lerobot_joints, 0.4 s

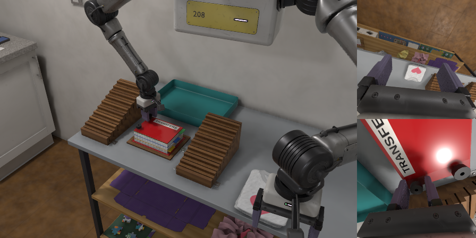R joints -39 57 -57 104 -16 -41 16, -82 -345 85, 0 0 -100, 93 -36 0, 34. L joints 51 45 -56 95 63 -95 41, 536 289 387, 0 0 -100, 0 -100 0, 94. Torso joints 652. Base. Camera 1016 275 943, -75 -33 -57, -40 92 0
{"right_j1.pos": -39.4, "right_j2.pos": 57.0, "right_j3.pos": -57.1, "right_j4.pos": 104.2, "right_j5.pos": -16.1, "right_j6.pos": -40.6, "right_j7.pos": 15.6, "right_grip.pos": 36, "left_j1.pos": 50.5, "left_j2.pos": 44.8, "left_j3.pos": -56.3, "left_j4.pos": 94.8, "left_j5.pos": 63.5, "left_j6.pos": -95.4, "left_j7.pos": 40.6, "left_grip.pos": 100, "t1.pos": 652.0, "forward.pos": 0.0, "left.pos": 0.0, "turn_left.pos": 0.0}

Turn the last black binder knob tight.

{"right_j1.pos": -39.4, "right_j2.pos": 56.9, "right_j3.pos": -57.1, "right_j4.pos": 104.2, "right_j5.pos": -16.1, "right_j6.pos": -40.7, "right_j7.pos": 15.6, "right_grip.pos": 20, "left_j1.pos": 50.5, "left_j2.pos": 44.8, "left_j3.pos": -56.3, "left_j4.pos": 94.8, "left_j5.pos": 63.5, "left_j6.pos": -95.4, "left_j7.pos": 40.6, "left_grip.pos": 100, "t1.pos": 652.0, "forward.pos": 0.0, "left.pos": 0.1, "turn_left.pos": 0.0}
